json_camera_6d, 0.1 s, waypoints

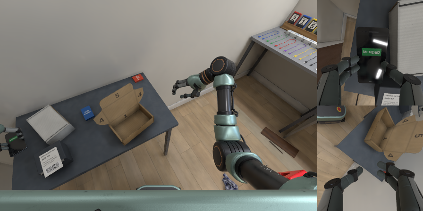R 102 -59 684, -60 36 72, -78 -48 -41, 32, tips 0 -25 145, 12 24 146, -12 23 147. L -693 171 650, 0 57 82, 75 -54 38, 49, tips 0 34 145, 12 -33 147, -12 -32 147. Base. Head 0 55. Camera 1523, 0 -57 -82
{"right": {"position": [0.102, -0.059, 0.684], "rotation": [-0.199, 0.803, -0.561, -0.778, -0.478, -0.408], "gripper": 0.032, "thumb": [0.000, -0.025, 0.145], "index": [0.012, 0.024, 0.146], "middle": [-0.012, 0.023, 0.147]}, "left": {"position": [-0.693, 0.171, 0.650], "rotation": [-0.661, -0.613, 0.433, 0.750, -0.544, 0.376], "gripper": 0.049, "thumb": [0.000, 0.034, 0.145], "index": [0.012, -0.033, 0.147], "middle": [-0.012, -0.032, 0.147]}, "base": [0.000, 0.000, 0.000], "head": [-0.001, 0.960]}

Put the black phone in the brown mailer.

{"right": {"position": [0.101, -0.060, 0.685], "rotation": [-0.200, 0.803, -0.562, -0.778, -0.478, -0.407], "gripper": 0.032, "thumb": [0.000, -0.024, 0.145], "index": [0.012, 0.024, 0.146], "middle": [-0.012, 0.024, 0.147]}, "left": {"position": [-0.693, 0.170, 0.651], "rotation": [-0.652, -0.621, 0.435, 0.758, -0.535, 0.372], "gripper": 0.035, "thumb": [0.000, 0.006, 0.136], "index": [0.012, -0.011, 0.141], "middle": [-0.012, -0.009, 0.140]}, "base": [-0.044, 0.072, -0.162], "head": [0.011, 0.961]}
